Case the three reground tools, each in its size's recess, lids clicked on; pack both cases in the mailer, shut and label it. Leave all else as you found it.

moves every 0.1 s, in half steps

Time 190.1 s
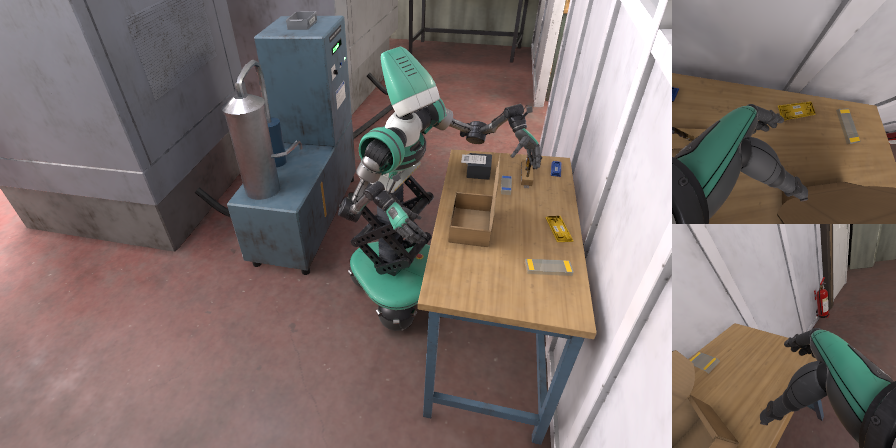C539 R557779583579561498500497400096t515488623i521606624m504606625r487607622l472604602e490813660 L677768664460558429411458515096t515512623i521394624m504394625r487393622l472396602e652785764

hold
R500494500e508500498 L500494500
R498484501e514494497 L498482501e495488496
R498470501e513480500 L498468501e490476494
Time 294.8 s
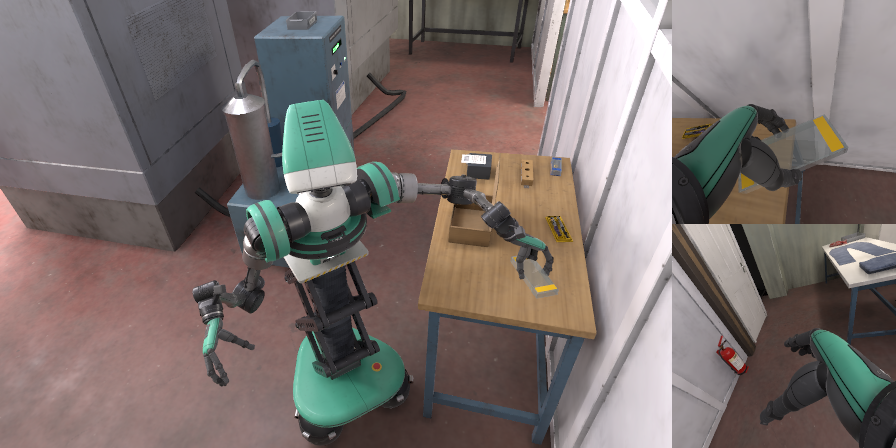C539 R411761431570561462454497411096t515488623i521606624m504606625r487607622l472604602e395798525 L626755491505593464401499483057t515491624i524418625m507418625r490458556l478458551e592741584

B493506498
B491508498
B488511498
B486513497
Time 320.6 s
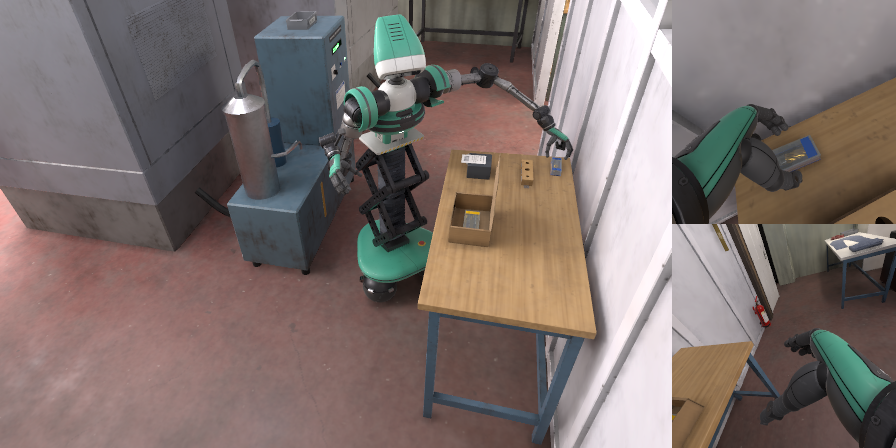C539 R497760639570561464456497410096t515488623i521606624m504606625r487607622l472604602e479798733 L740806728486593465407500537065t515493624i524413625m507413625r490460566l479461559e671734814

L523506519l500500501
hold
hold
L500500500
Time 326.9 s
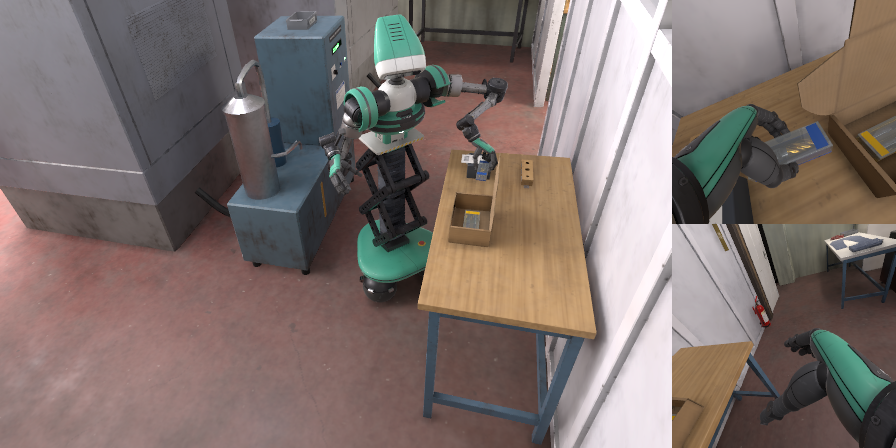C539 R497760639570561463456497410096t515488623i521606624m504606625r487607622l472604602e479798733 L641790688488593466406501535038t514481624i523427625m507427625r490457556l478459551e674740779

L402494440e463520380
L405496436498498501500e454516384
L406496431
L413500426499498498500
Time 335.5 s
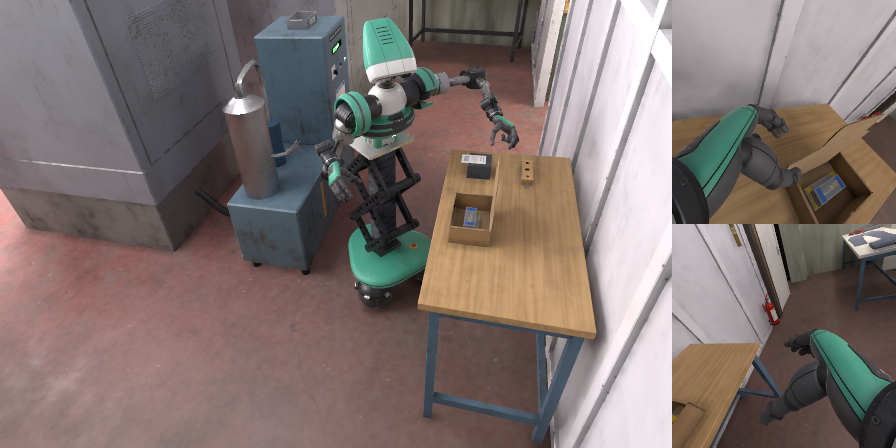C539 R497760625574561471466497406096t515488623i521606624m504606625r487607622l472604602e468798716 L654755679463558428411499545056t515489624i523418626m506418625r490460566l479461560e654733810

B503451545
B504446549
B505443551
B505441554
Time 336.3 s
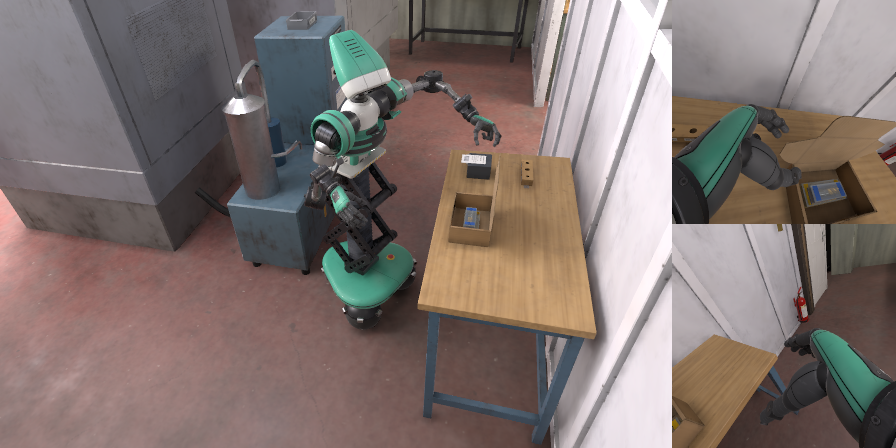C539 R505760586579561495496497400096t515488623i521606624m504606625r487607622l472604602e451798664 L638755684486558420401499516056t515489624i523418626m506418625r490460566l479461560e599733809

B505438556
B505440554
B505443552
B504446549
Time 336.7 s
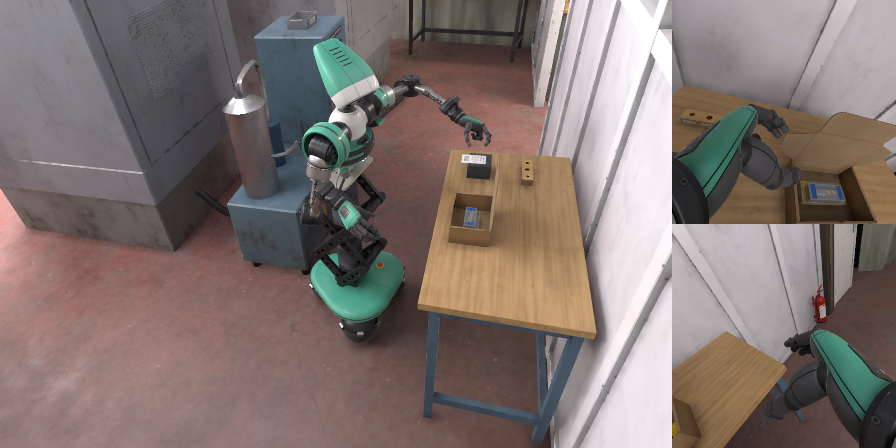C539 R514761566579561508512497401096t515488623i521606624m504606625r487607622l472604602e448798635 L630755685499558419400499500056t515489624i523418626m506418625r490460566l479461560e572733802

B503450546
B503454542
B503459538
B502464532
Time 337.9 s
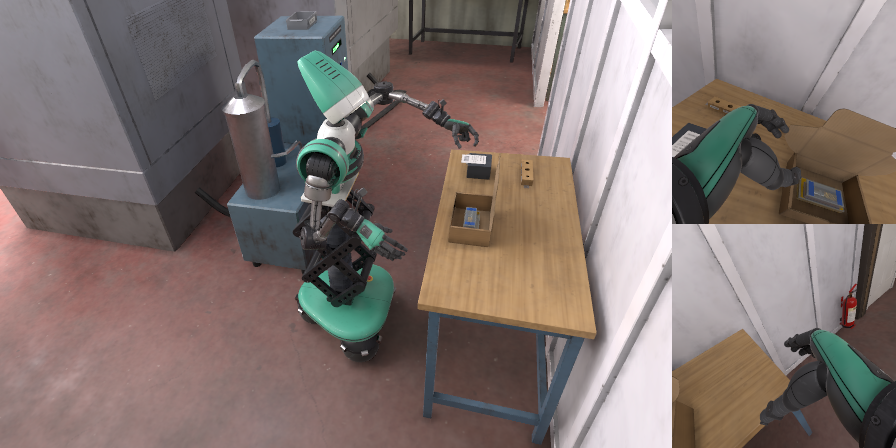C539 R530760545576561523532497405096t515488623i521606624m504606625r487607622l472604602e451798599 L620755684515558420402499480056t515489624i523418626m506418625r490460566l479461560e539733788

hold
hold
Lt500501500i500498500m500499500
Lt500506501i500492501m500495501r500500504l500501502
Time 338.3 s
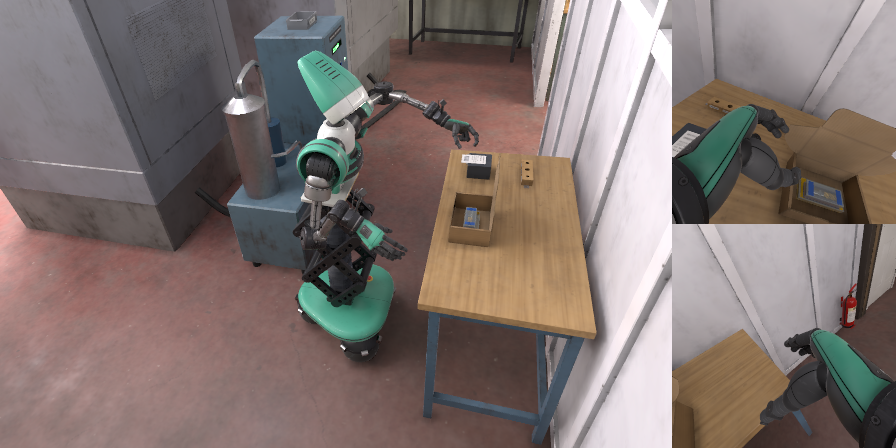C539 R530761545576561523531497405096t515488623i521606624m504606625r487607622l472604602e451798599 L620755684515558420402499480056t515489624i523418626m506418625r490460566l479461560e539733788

Lt500515501i499484501m499487501r499497528l502504514
Lt500520499i498483499m499481500r496469552l498488539
Lt500517498i498486498m498481499r496445550l493455546
Li498492498r498437526l491437528
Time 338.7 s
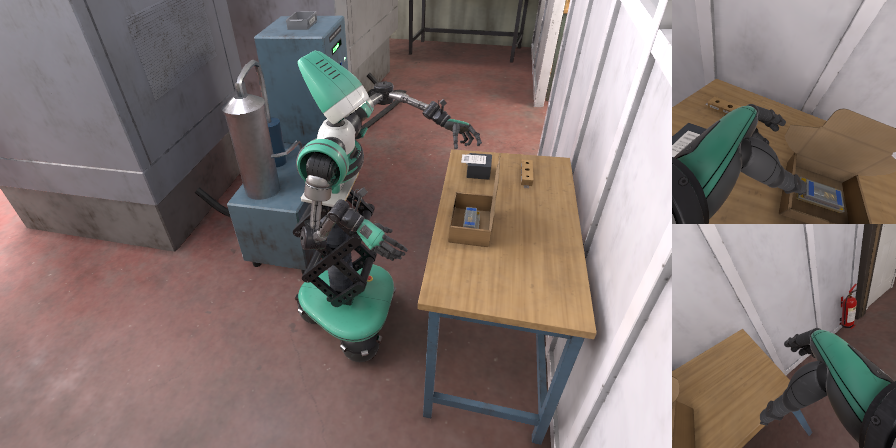C539 R530761545576561523531497405096t515488623i521606624m504606625r487607622l472604602e451798599 L620755684515558420402499480094t515508624i522399625m505399626r487435618l477451600e539733788

Li499495499r501462505
Lr501482498l499476495
Ll501492496
R507486505493494504500t500506501i500494501m500494500r500494500l500496502 Lr500497499l501495497
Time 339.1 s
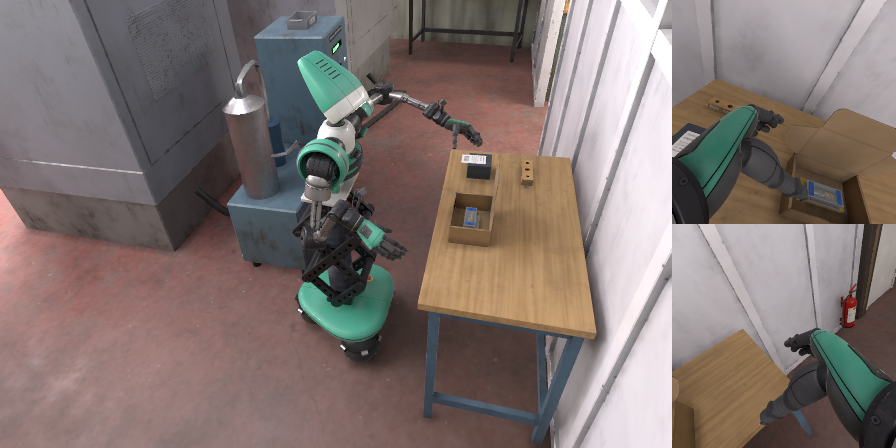C539 R530760545576561523531497405096t515488623i521606624m504606625r487607622l472604602e451798599 L620755684515558420402499480096t515512623i521396625m504394625r487394622l472400605e539733788

R521464514485486510500t500511501i500489501m500488500r500488500l500491504 Ll500495498
R534448523479480515500t500511501i500488501m500488500r500488500 Ll500498500
R542444530475478517500t500512500i500488500m500488500r500488500 Ll500499500
R550446537474476515500t500512500i500489500m500488500r500488500l501495503
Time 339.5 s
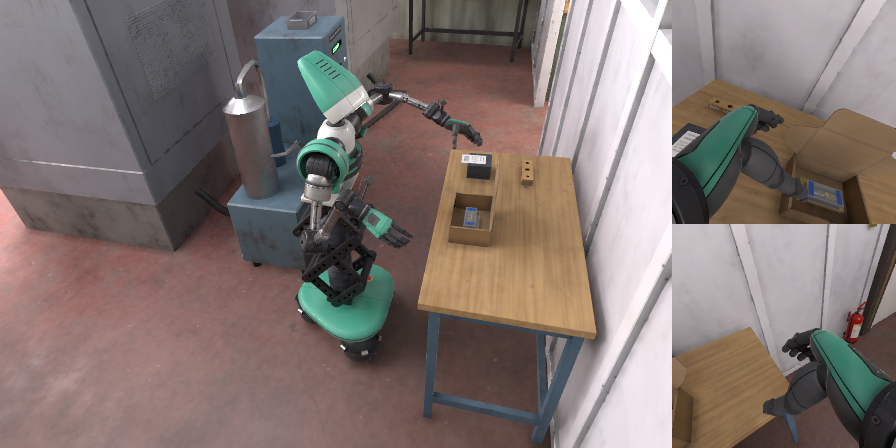C539 R536752550566571523544488411077t515501624i521592626m504593625r488593622l472596606e453792585 L620755684515558420402499480096t515512623i521396625m504394625r487393622l472397603e539733788

R560446543474476515500t500512500i500489500m500488500r500488500l501491503
R571448551474476515500t500513500i500489500m500488500r500488500l500486503
R580452560474476515500t500511500i500489500m500488500r500488500l500484501
R585458566476478514500t500501500i500499500m500499500r500495500l500491500
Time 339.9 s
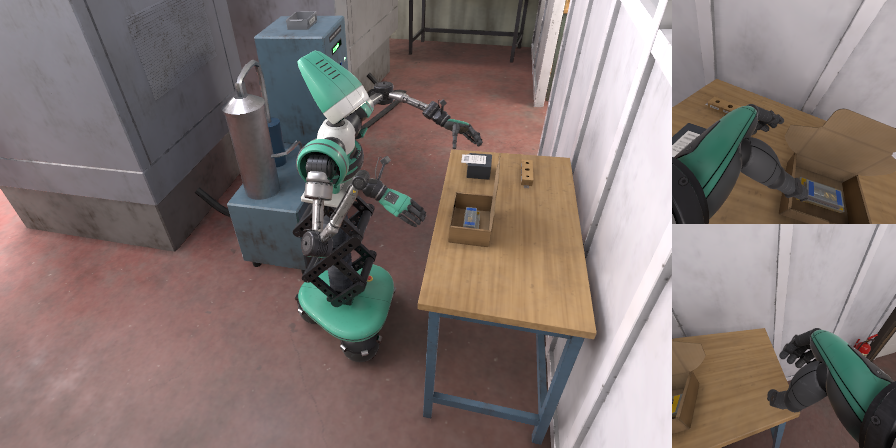C539 R550742560553583519561478424047t515516624i521578626m504578625r488578622l472581609e459777565 L620755684515558420402499480096t515512623i521396625m504394625r487393622l472397603e539733788

R589462569480480513500t501511498i500494499m500497499r500495500l500494500
R585468566480482510500t499500500i500496500m500497500l500499500
R580474560482484509500t500503500l500498500e579430471
R582480559486484507500t500507500i500496500m500498500e610468500
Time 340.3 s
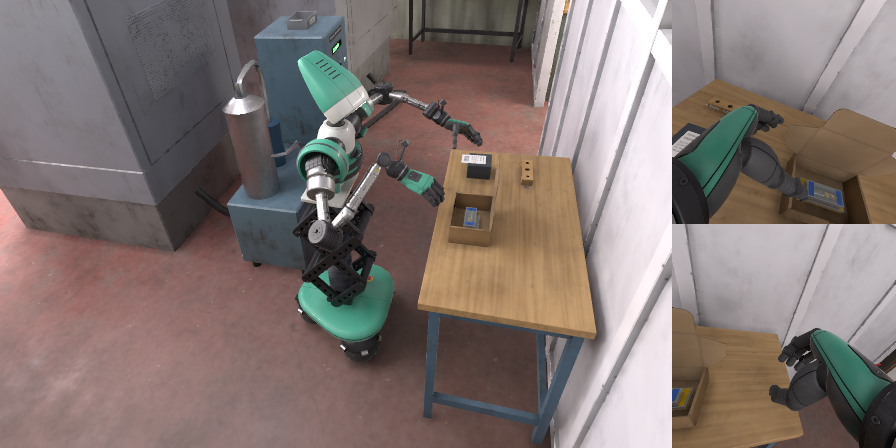C539 R567736573542590512573474436039t515520624i521572625m504574625r488573622l472576609e472756553 L620755684515558420402499480096t515512623i521396625m504394625r487393622l472397603e539733788

R591480568486484507500t502526493i500487497m500494498
R594484574486484507500t500499500i500500499m500499500
R594484575486484507500t500492501i500504500
R593488576486484507500t499486503
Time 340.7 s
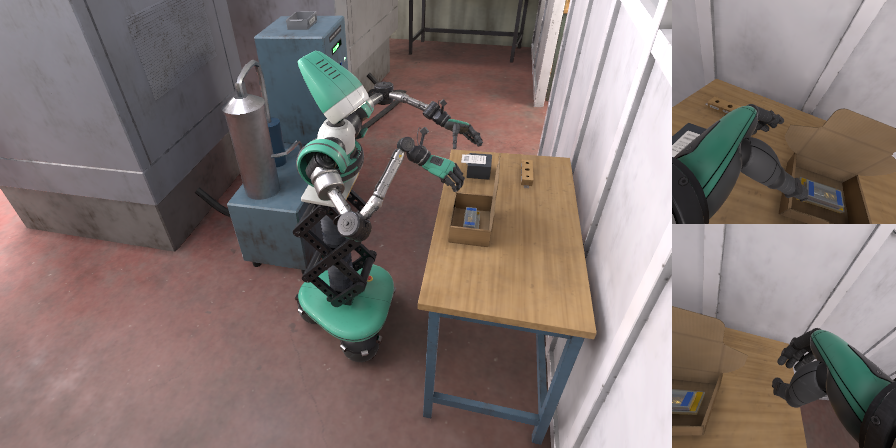C539 R583733585536593507580474446023t516531622i521567624m504571625r488573622l472575609e497751558 L620755684515558420402499480096t515512623i521396625m504394625r487393622l472397603e539733788

R593492576486486507500i500503501
R594494578488488506500
R594498578489488505500
R593500576489488505500
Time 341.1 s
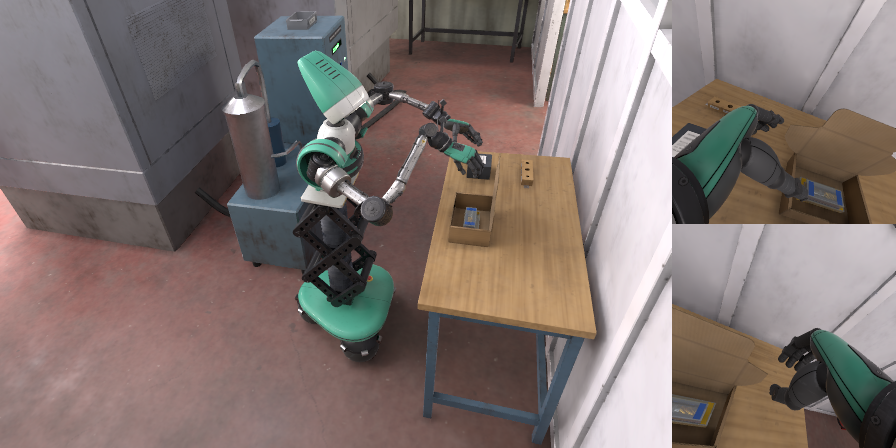C539 R604732602528596500587475457036t515522624i521572625m504572625r488573622l472575609e517746570 L620755684515558420402499480096t515512623i521396625m504394625r487393622l472397603e539733788

R593504576488488504500
R593508576490490503500
R592514574493490504500
R583518570493492504500
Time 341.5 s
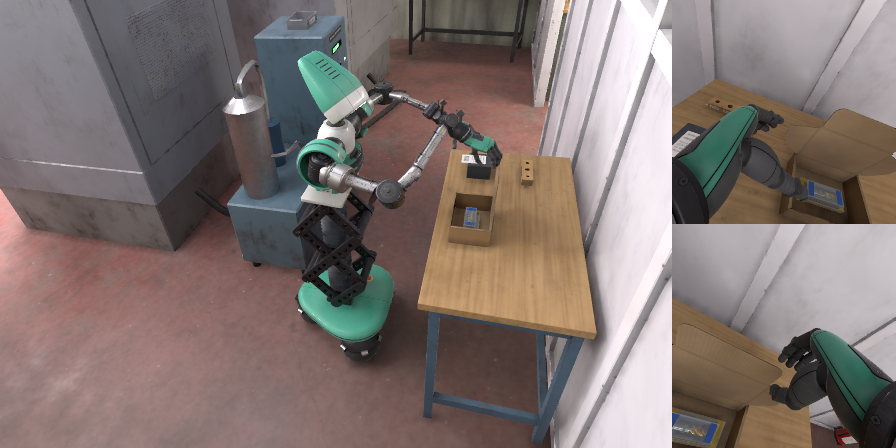C539 R623734616524597495591476465036t515522624i521572625m504572625r488573622l472575609e530739586 L620755684515558420402499480096t515512623i521396625m504394625r487393622l472397603e539733788

R568520558494494501500
R546518542496494500500
R523510522499496498500
hold
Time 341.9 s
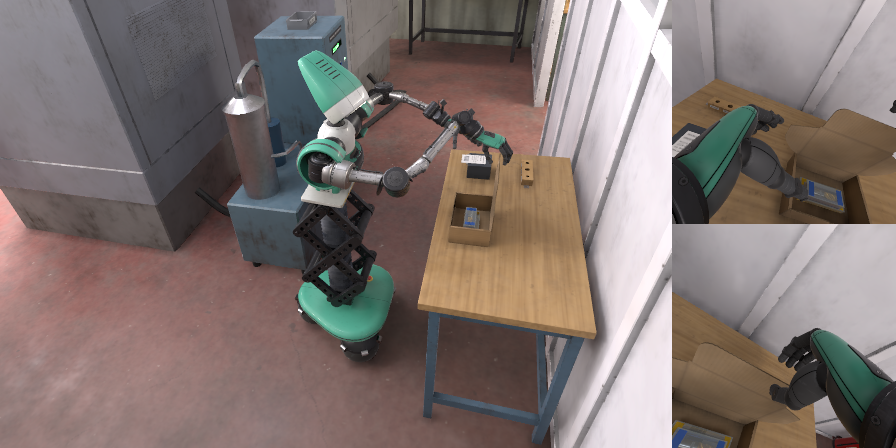C539 R634738624522597492592477469036t515522624i521572625m504572625r488573622l472575609e535736596 L620755684515558420402499480096t515512623i521396625m504394625r487393622l472397603e539733788

hold
hold
hold
hold
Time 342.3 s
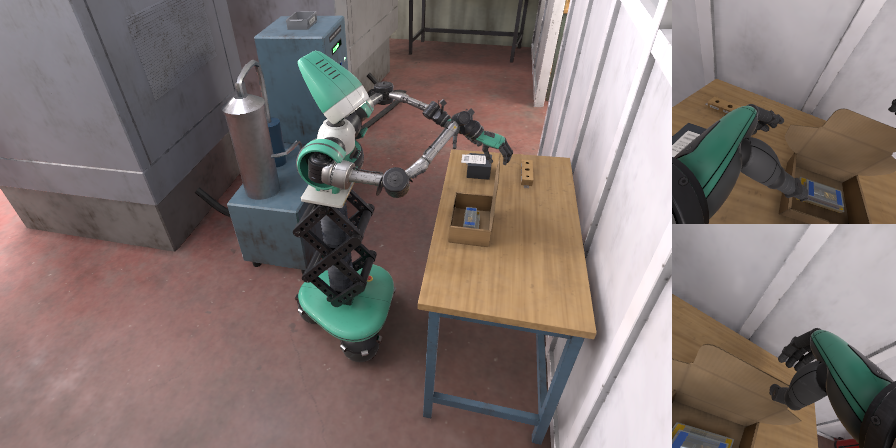C539 R634738625523597493592476469036t515522624i521572625m504572625r488573622l472575609e535736596 L620755684515558420402499480096t515512623i521396625m504394625r487393622l472397603e539733788

R500498504
hold
hold
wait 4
L506500499
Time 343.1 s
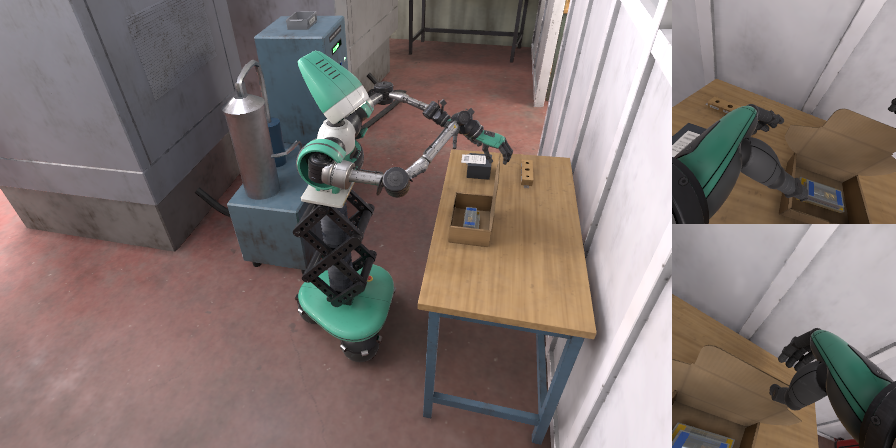C539 R634738625523597493592476469036t515522624i521572625m504572625r488573622l472575609e535736596 L620755684515558420402499480096t515512623i521396625m504394625r487393622l472397603e539733788

L522500500502502499500
L545500500503502496500
L567502499504502495500e534522474
L583508500504502494500e540536464
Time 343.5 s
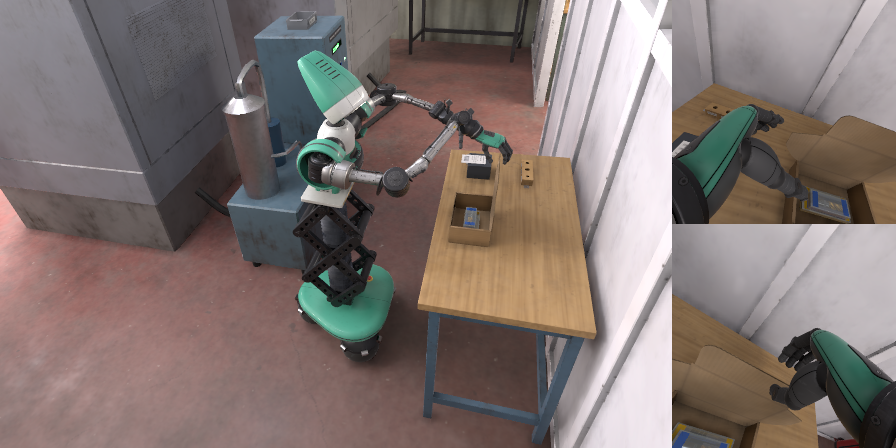C539 R634738625523597493592476469036t515522624i521572625m504572625r488573622l472575609e535736596 L629755684515560421402501482096t515512623i521396625m504394625r487393622l472397603e544735784

L591520503e540544459
L594528508e539550453
R500500500 L590542513498498501500e534554451
L581552517496498502500e527554452
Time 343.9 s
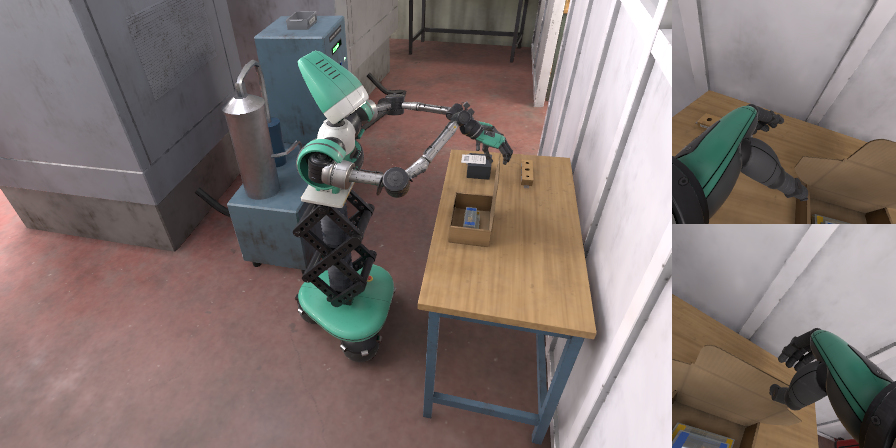C539 R634738625523597493592476469036t515522624i521572625m504572625r488573622l472575609e535736596 L648761686515560421401502483096t515512623i521396625m504394625r487393622l472397603e552745775

L568560519497496504500e518550457
L552560518497494504500e513544464
Re498494496 L535546516497496504500e505532475
L517528511e502520486
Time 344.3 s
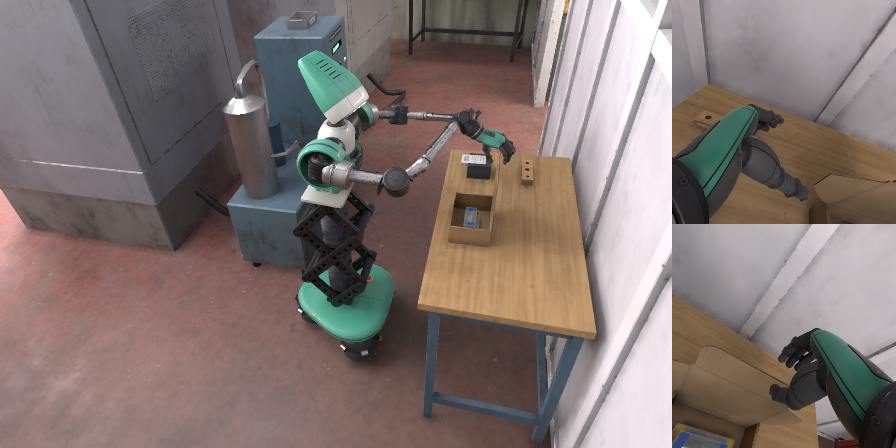C539 R634738625523597493592476469036t515522624i521572625m504572625r488573622l472575609e535736596 L659772689515558420402499481096t515512623i521396625m504394625r487393622l472397603e555754767

L506508504
L500502500500498500500
hold
hold
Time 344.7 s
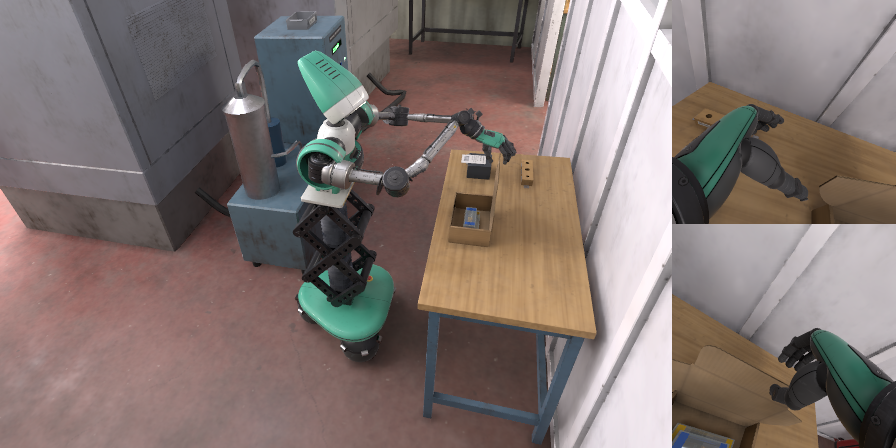C539 R634738625523597493592476469036t515522624i521572625m504572625r488573622l472575609e535735596 L660774690515558420402499480096t515512623i521396625m504394625r487393622l472397603e555755766

hold
hold
hold
hold
hold
hold
hold
hold
hold
hold
L500500500
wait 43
R505518504500496500500t500501500i500499500m500499500r500499500l500499500
R509536509499492498500t500505500i500495500m500495500r500495500l500495500
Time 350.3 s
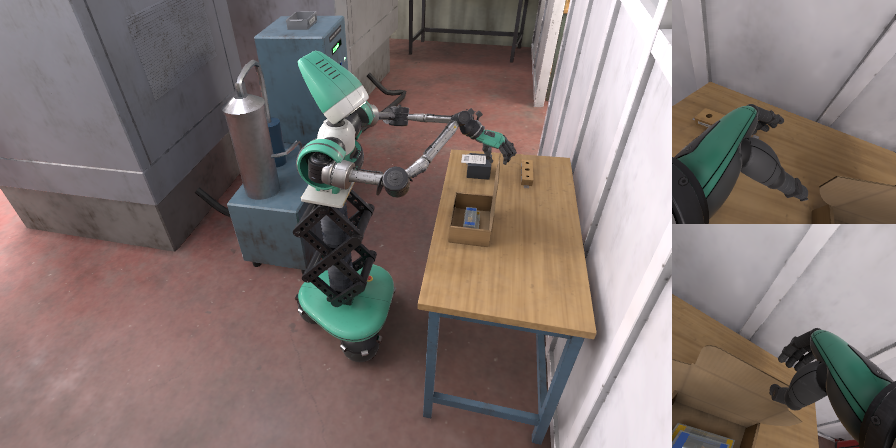C539 R634738625523597493592476469036t515522624i521572625m504572625r488573622l472575609e535736596 L660774690515558420402499480096t515512623i521396625m504394625r487393622l472397603e555755766

R510544506499492498500r500495500
R509540500500496500500i500495500m500495500r500495500l500495500
R505524497t500499500i500499500m500499500r500497500l500497500
Rt501510498i500494499m500497499
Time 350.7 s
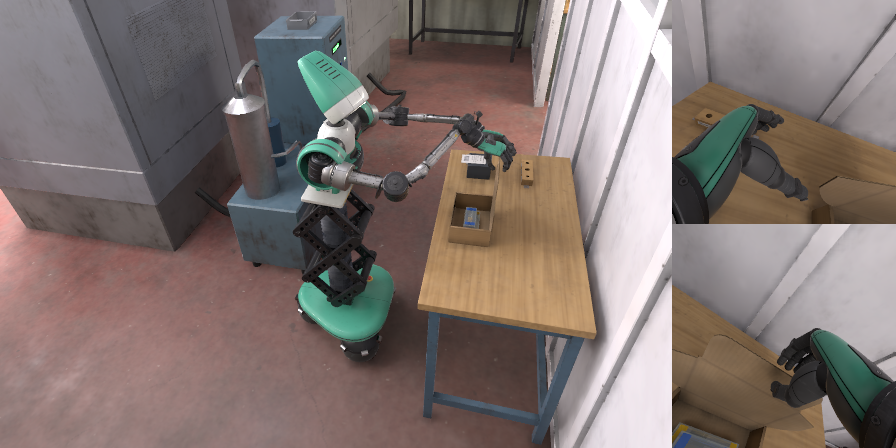C539 R636747626524597493593476473026t515526624i521567625m504567625r488567622l472570609e534740595 L660774690515558420402499480096t515512623i521396625m504394625r487393622l472397603e555755766

Rt500501500i500499500m500499500
Rt500506499i500497499m500498499l500499500
Rt501515496i500491498m500495499
Rt500502500i500499500m500499500
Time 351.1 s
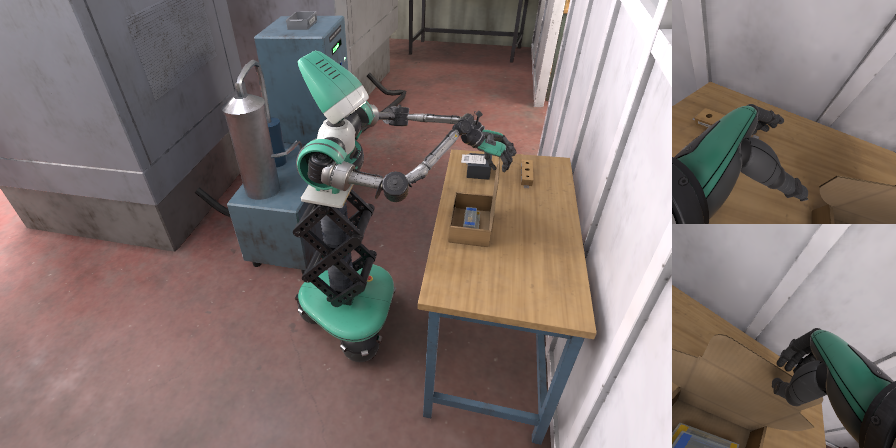C539 R636747626524597494593475473014t516534623i521562624m504564624r488566622l472568609e534740595 L660774690515558420402499480096t515512623i521396625m504394625r487393622l472397603e555755766

Rt499494502i500503501m500502501
R499498498m500503501
hold
Rt500498500
